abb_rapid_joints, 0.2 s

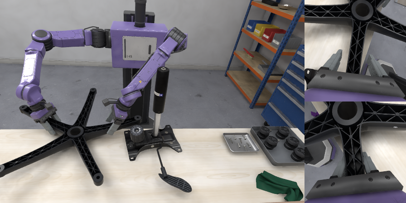R joints 105 73 54 86 104 67 -87, 526 -410 33, 17 40 -90, 92 -39 0, 45. L joints 116 -14 35 70 5 -35 137, 546 -148 69, 9 -49 -87, -98 -19 0, 78. Torso joints 665. Camera 1211 -45 723, -79 11 -60, 8 99 8
T_ROB_R: MoveAbsJ [105.2,73.4,53.7,85.8,103.9,66.6,-87.2], vmax, fine, tool0;
T_ROB_R: g_MoveTo 44.6;
T_ROB_L: MoveAbsJ [116.1,-14.0,35.4,69.7,5.4,-34.8,137.0], vmax, fine, tool0;
T_ROB_L: g_MoveTo 77.7;
Set_torso [664.5];

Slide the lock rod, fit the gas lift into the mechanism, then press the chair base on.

T_ROB_R: MoveAbsJ [105.2,73.7,53.8,85.9,104.2,66.9,-87.9], vmax, fine, tool0;
T_ROB_R: g_MoveTo 35.0;
T_ROB_L: MoveAbsJ [113.3,-15.1,34.7,67.6,5.2,-33.7,136.0], vmax, fine, tool0;
T_ROB_L: g_MoveTo 75.1;
